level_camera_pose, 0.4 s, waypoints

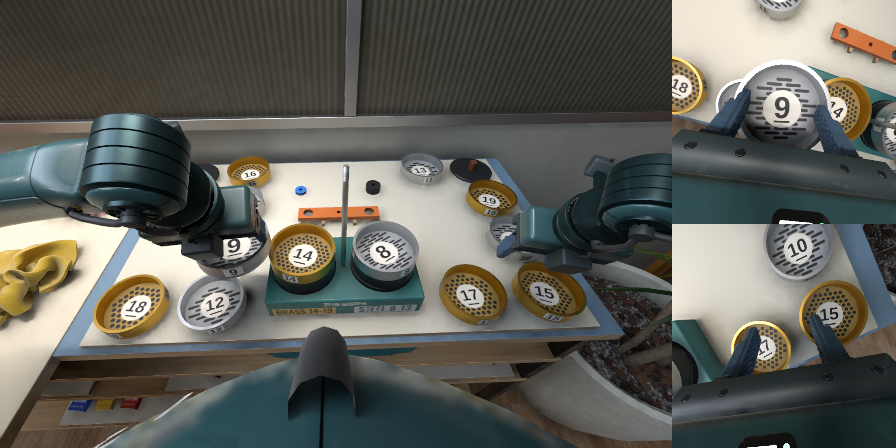R 301 363 274, 9 92 38, 97 0 -23, 60. L -150 311 265, -4 89 45, 99 -2 13, 77. Base. Head -2 47. Camera 481, 0 73 68, 100 0 0
R575591318509592538597500477060 L462578316496589545599498513077 B500500500 E500500

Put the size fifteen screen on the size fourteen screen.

R592598316514592535593499464060 L485574306494590544599498517081
